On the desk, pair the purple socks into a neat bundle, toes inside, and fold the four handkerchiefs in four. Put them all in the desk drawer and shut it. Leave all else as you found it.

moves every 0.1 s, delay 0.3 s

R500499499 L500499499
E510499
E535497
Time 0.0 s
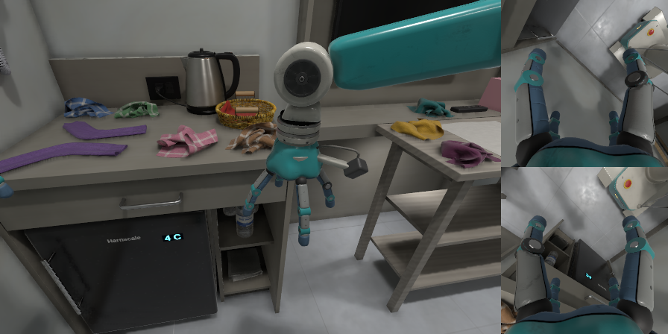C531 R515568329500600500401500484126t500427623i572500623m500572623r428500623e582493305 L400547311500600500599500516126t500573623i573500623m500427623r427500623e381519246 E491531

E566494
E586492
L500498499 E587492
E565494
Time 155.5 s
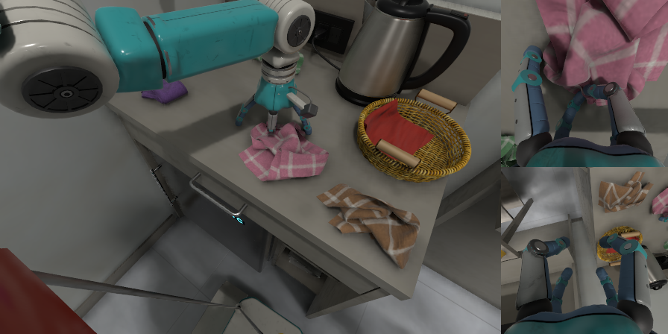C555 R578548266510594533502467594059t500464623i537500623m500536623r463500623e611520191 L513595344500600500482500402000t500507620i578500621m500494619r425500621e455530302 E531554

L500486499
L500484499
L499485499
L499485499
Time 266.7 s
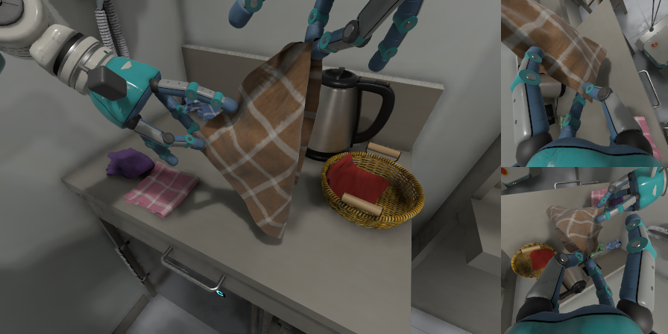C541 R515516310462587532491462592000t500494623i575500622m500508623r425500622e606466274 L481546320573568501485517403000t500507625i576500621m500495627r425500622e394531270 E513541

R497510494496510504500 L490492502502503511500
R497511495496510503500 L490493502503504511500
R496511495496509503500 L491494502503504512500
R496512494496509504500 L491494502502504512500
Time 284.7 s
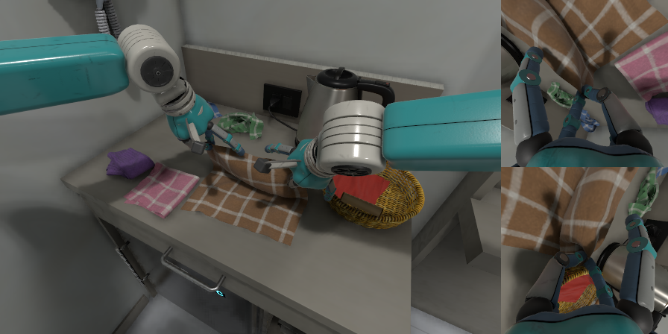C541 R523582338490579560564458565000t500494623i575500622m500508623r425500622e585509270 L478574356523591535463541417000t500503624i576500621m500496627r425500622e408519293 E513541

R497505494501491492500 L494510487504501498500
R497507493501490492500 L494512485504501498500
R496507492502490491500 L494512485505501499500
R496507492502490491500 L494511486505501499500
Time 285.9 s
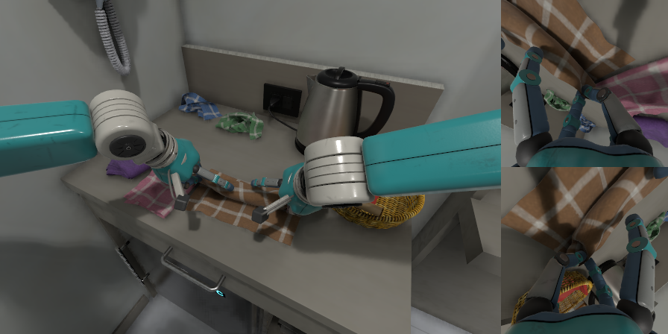C541 R520590330493581559523444580000t500494623i575500622m500508623r425500622e580508272 L473587343526585546462553424000t500503624i576500621m500496627r425500622e399527280 E513541

R496506491500490493500 L496509490
R497506491500491494500 L496508491502500500500
R497504493500493495500 L497506493502500500500
R497502495501495496500 L498504494
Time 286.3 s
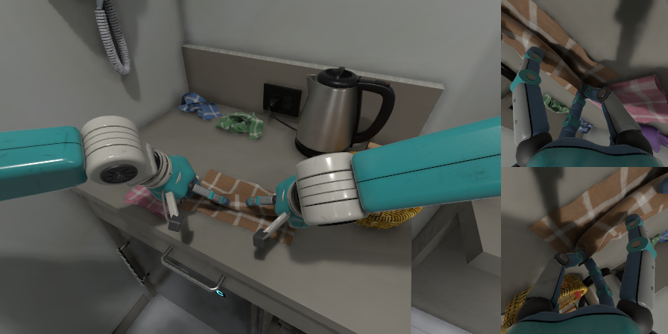C541 R518593326493582557503443582000t500494623i575500622m500508623r425500622e578508273 L471592338527583549461556426000t500503624i576500621m500496627r425500622e397530275 E513541

R499501497 L499502497
R500500498
hold
hold
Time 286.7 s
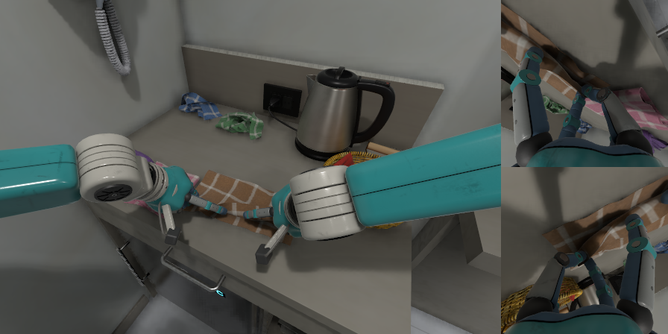C541 R517595324493582557491442581000t500494623i575500622m500508623r425500622e576508273 L470595336527582550461557427000t500503624i576500621m500496627r425500622e396532271 E513541

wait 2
R500496499501502501500 L500495500
R500492500502504503500 L501491502500501499500
R500489500502506506500 L501488504
R500488500503508507500e508499499 L502486506500501499500
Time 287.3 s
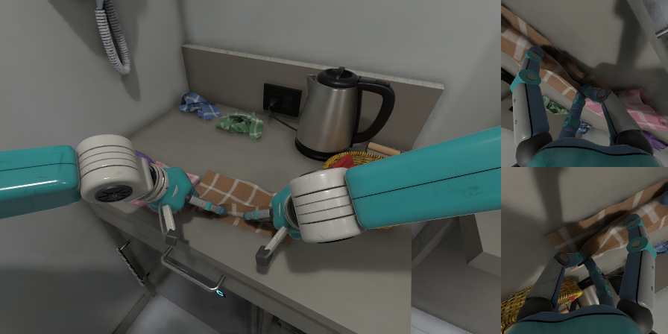C541 R517595323494581558492442581000t500494623i575500622m500508623r425500622e576508273 L470595336527582550461557427000t500503624i576500621m500496627r425500622e396532271 E513541

R501486501504509508500 L503485507
R501485503505509508500 L503484508500501499500
R501486503505509508500 L503484508499501498500e498490512
R502487504505510509500 L503485509499501498500
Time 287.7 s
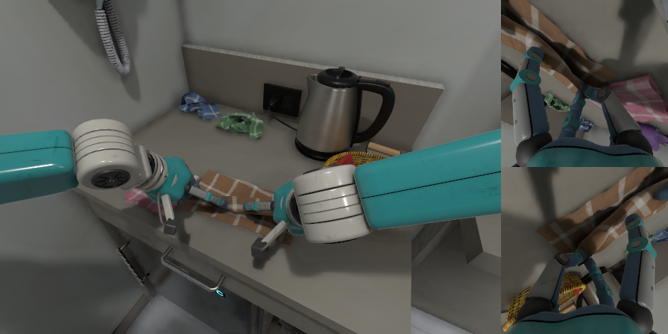C541 R517591324493579561505439579000t500494623i575500622m500508623r425500622e579508272 L471590338529582550461557428000t500503624i576500621m500496627r425500622e395530273 E513541

R502487505504510509500 L504486510
R502487504504510509500 L504487510499501499500
R503488504505510508500 L504488511498501499500
R503489506504510508500 L504489512498501500500
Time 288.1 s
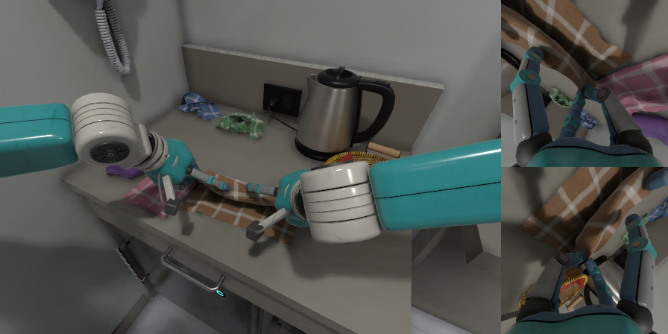C541 R517586326492574567523436573000t500494623i575500622m500508623r425500622e582510270 L472584342531582548462557428000t500503624i576500621m500496627r425500622e395526278 E513541

R502490507501508506500 L505490512496501502500
R503489509499506503500e499494504 L506490512495500503500
R505489512498505502500e499491506 L506490514495500503500
R506491513498505502500e499493505 L506491514495500503500
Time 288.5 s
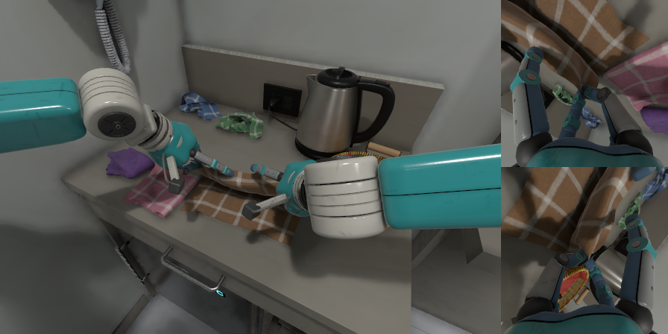C541 R519580329494569572543436564000t500494623i575500622m500508623r425500622e585513268 L474579347532583545461555427000t500503624i576500621m500496627r425500622e397523283 E513541

R506492514498505502500 L506492514495500502500
R506492513498504502500 L506494513496500502500
R505493511498503501500 L504495511497500502500
R504495508498503501500 L503496507497500502500
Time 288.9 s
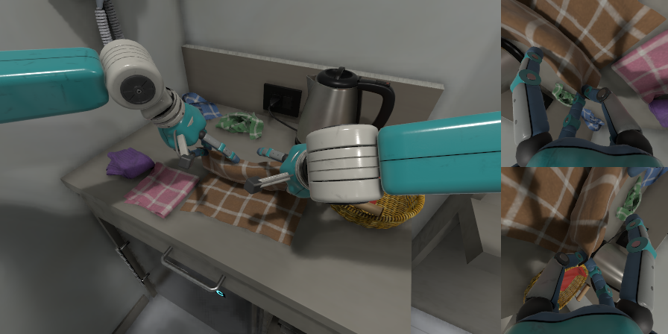C541 R521577333497570571550439562000t500494623i575500622m500508623r425500622e585510270 L477576353529587539459548423000t500503624i576500621m500496627r425500622e402519290 E513541

R501497503
hold
hold
hold
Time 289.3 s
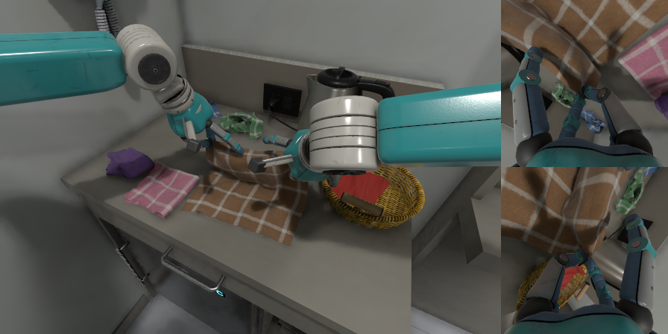C541 R523575339499573569555443561000t500494623i575500622m500508623r425500622e584508271 L479574358526590534457542420000t500503624i576500621m500496627r425500622e408516295 E513541

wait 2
R499499498502499499500 L499499497502499499500
R499499496504499497500 L497499494505499498500
R498499494505498496500 L496499491507499497500
R498500493506497495500 L496500488508499496500
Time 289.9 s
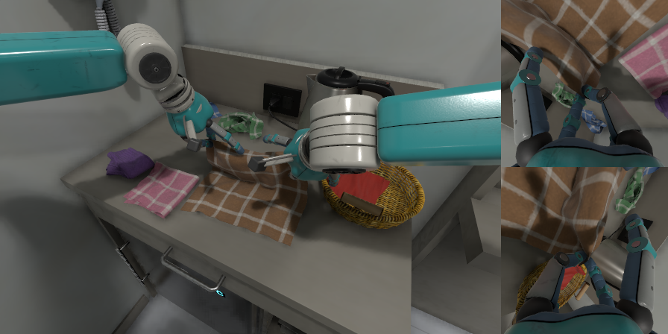C541 R523575339499572569555443561000t500494623i575500622m500508623r425500622e584508271 L479574357526590534457543420000t500503624i576500621m500496627r425500622e408516295 E513541

R497502491507496494500 L496500487509498495500
R497502491507496494500 L496500486510498494500
R497502491508496494500e496504498 L496501486510498494500
R497502491508496494500 L495502487510498495500
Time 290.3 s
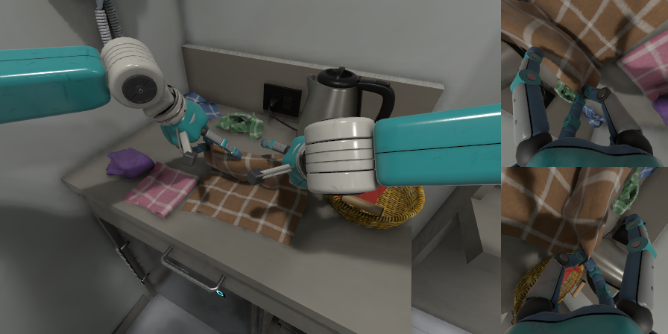C541 R523575337501567575548434558000t500494623i575500622m500508623r425500622e584510270 L477575354530585544461553425000t500503624i576500621m500496627r425500622e403519290 E513541

R497503490507496495500 L495502487510498496500
R497504490506495497500 L495503487509499496500
R496506490505495498500 L496504487508499496500
R497507490504495498500 L496506488507498496500
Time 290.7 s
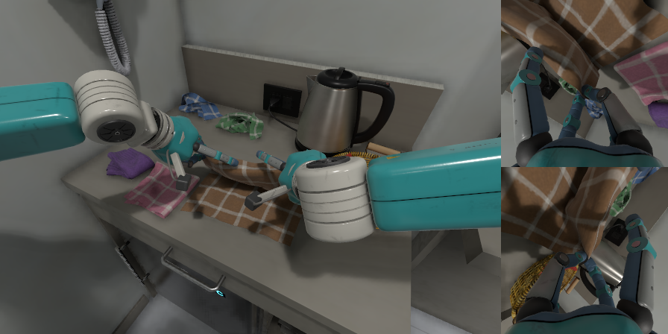C541 R521577333502557582538424552000t500494623i575500622m500508623r425500622e582512269 L475576349535574557468567433000t500503624i576500621m500496627r425500622e397525280 E513541

R496507489504494498500 L496508488507498497500
R497508489505494498500 L496509488507498497500
R497509490505494498500 L496510489507498497500
R496508491504494498500e498504498 L496510489507498497500e502512476
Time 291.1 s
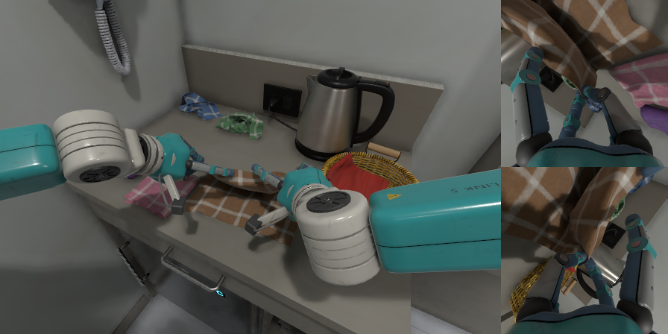C541 R520580329497551586532419549000t500494623i575500622m500508623r425500622e582515267 L473578344537565566474576440000t500503624i576500621m500496627r425500622e394531270 E513541

R497508492502495499500 L495509491505498498500e502509481
R497509493501496499500 L496510491503499499500
R498510493500497500500 L497510492
R498509493500497500500 L497511492501499499500
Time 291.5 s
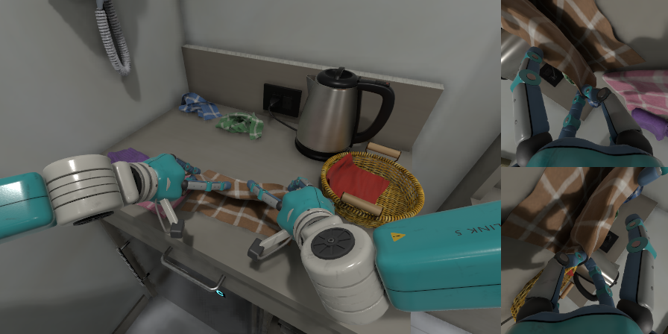C541 R518583325491546588525415547000t500494623i575500622m500508623r425500622e582518265 L472582340538557573478582447000t500504624i576500621m500496627r425500622e394537259 E513541

R498509494500497500500 L497510493502499499500
R498509495500497500500 L497509494
R498506496 L498508496
R498504497500498500500 L499505497
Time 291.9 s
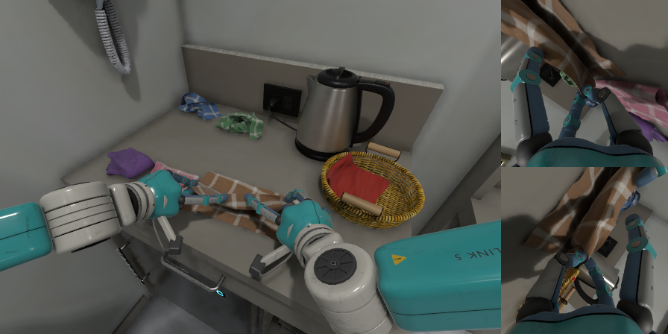C541 R517588322486545588522415547000t500494623i575500622m500508623r425500622e582520263 L470587336537554575480584449000t500504624i576500621m500496627r425500622e395540252 E513541

R499502498 L499502498
hold
hold
hold
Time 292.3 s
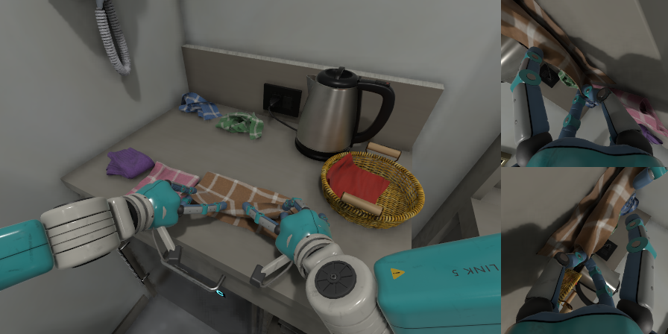C541 R516591320483545587521415548000t500494623i575500622m500508623r425500622e581522262 L469591334537553576481585451000t500504624i576500621m500496627r425500622e397541248 E513541

R501496501499501500500 L501496501
R501493503498503500500 L502494502
R501490505498504501500 L503491504499499501500
R502488506498505501500e500492507 L503489505498499501500
R503486508497505501500 L504488506498500501500
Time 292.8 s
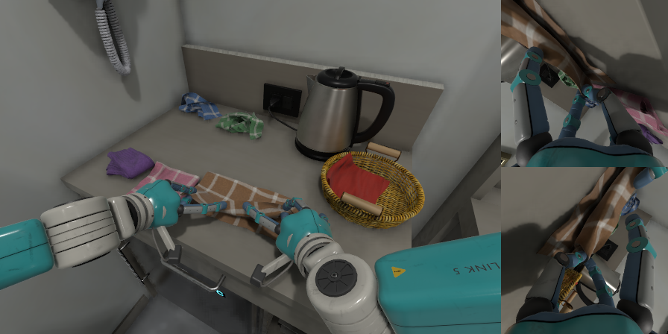C541 R516591320483546587521415549000t500494623i575500622m500508623r425500622e582522262 L469591335537553576481585451000t500504624i576500621m500496627r425500622e397541248 E513541

R503486509496506501500 L505489507498500501500
R503487509496506501500 L505488508497500501500
R503488509497506501500 L504488509497500501500
R504489511497507501500 L505488511497500501500
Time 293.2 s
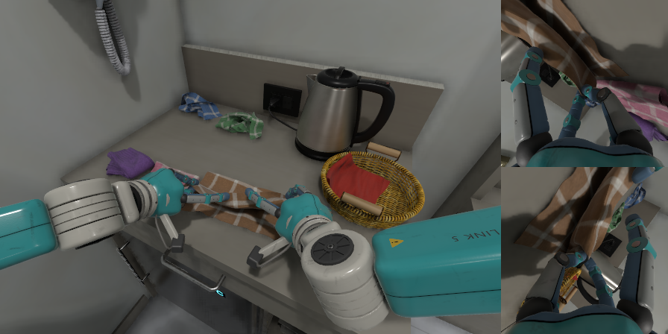C541 R517586324490550586526418551000t500494623i575500622m500508623r425500622e582518265 L471587337536556575480583448000t500504624i576500621m500496627r425500622e396540252 E513541

R504489512496506502500 L506488512496500502500
R505489513496506503500 L506488513496500502500
R507490515496506503500e500491506 L505489512496500502500
R507491515495506503500e500490507 L503492509495500502500
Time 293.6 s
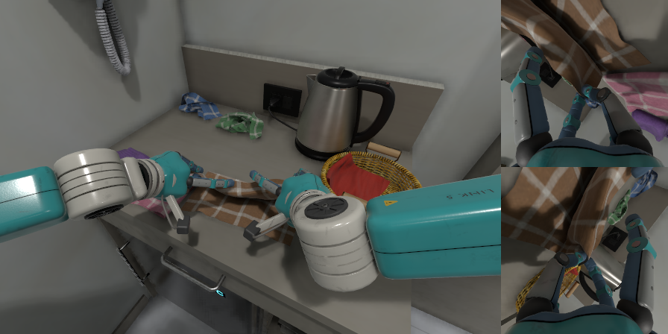C541 R519581329497555584533421552000t500494623i575500622m500508623r425500622e582516267 L473582342535560572479580444000t500504624i576500621m500496627r425500622e397538260 E513541

R506491514495506504500e500492505 L502494506496500501500
R504495509497504503500e499496503 L500498501500500500500
R502497504499502501500 L498501495503500499500
R498502496503499498500 L497505490505499498500e497507485
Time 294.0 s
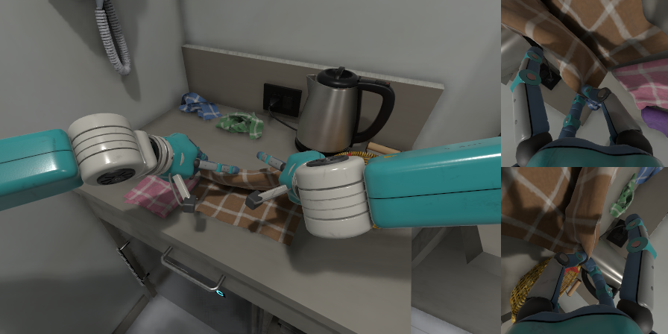C541 R522578335502561580542427554000t500494623i575500622m500508623r425500622e582512269 L475578347533565568476576439000t500503624i576500621m500496627r425500622e398534268 E513541

R496507490507496495500 L496507487506499498500
R496511486508494494500 L496509486505499498500
R496511486508494494500 L496509486505499498500
R495511488506495496500 L496509488504499498500
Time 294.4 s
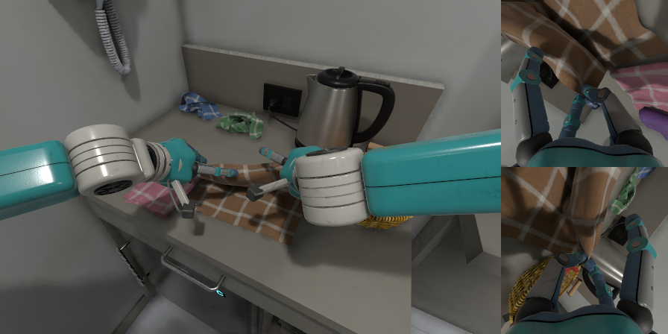C541 R523578337503561579543427554000t500494623i575500622m500508623r425500622e581512270 L475580345534562571478578442000t500503624i576500621m500496627r425500622e398535266 E513541

R496511489503497497500 L496509489503499499500
R497511490502497498500 L496509491
R497511491502497499500 L497510491502500499500
R497511492502498499500e494506496 L497509492502500499500
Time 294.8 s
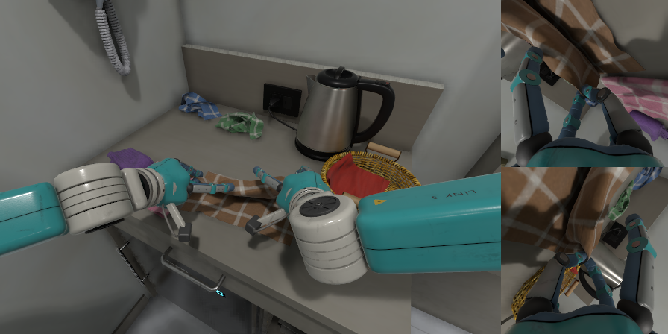C541 R520583331500551586532418548000t500494623i575500622m500508623r425500622e579517267 L472585339534556576481583447000t500503624i576500621m500496627r425500622e397539257 E513541

R497510493502498499500 L497508492
R498507494502498499500 L498506494501499500500
R499506496 L499505496
R499502498
